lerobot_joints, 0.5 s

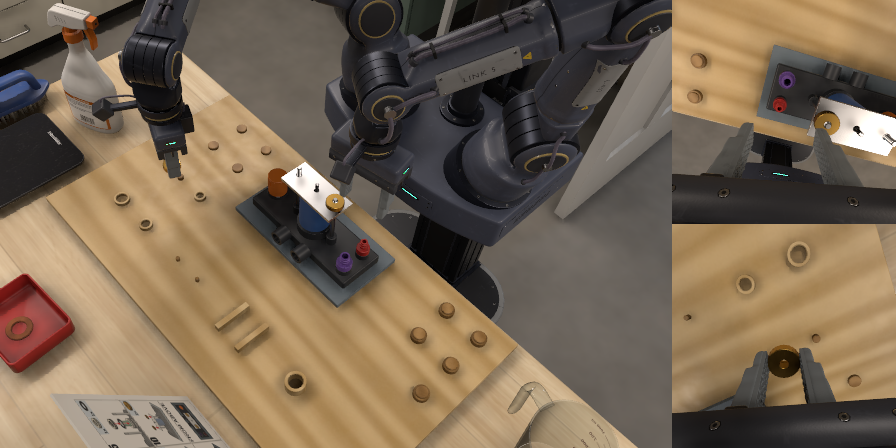R joints 28 43 48 90 -53 74 -122, 511 -211 113, 1 0 -100, -38 -93 0, 29. L joints -36 14 -11 108 -17 67 -135, 371 107 210, 0 0 -100, 19 -98 0, 57. Torso joints 537. Base. Camera 873 507 1014, -44 -39 -81, -73 68 6
{"right_j1.pos": 27.6, "right_j2.pos": 43.1, "right_j3.pos": 48.4, "right_j4.pos": 89.7, "right_j5.pos": -53.2, "right_j6.pos": 73.8, "right_j7.pos": -121.9, "right_grip.pos": 26, "left_j1.pos": -36.5, "left_j2.pos": 14.3, "left_j3.pos": -10.7, "left_j4.pos": 108.2, "left_j5.pos": -16.9, "left_j6.pos": 67.3, "left_j7.pos": -135.1, "left_grip.pos": 52, "t1.pos": 537.2, "forward.pos": 0.0, "left.pos": 0.0, "turn_left.pos": 0.0}

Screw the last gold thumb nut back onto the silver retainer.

{"right_j1.pos": 21.2, "right_j2.pos": 36.1, "right_j3.pos": 60.3, "right_j4.pos": 93.8, "right_j5.pos": -46.8, "right_j6.pos": 84.8, "right_j7.pos": -135.5, "right_grip.pos": 0, "left_j1.pos": -29.2, "left_j2.pos": 0.3, "left_j3.pos": -20.4, "left_j4.pos": 110.5, "left_j5.pos": -20.8, "left_j6.pos": 73.6, "left_j7.pos": -109.8, "left_grip.pos": 60, "t1.pos": 536.4, "forward.pos": 0.1, "left.pos": 0.0, "turn_left.pos": 0.0}
